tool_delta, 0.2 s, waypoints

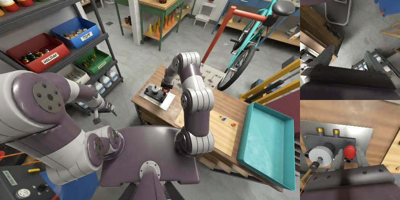R 137 746 501, -1 100 -1, 96 1 -28, 37. L -256 576 221, 0 100 0, -100 0 -3, 94. Base. Camera 856, 0 88 48, 100 0 0

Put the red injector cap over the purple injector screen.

R499500509500500500489 L500500500500500500500 B500500500
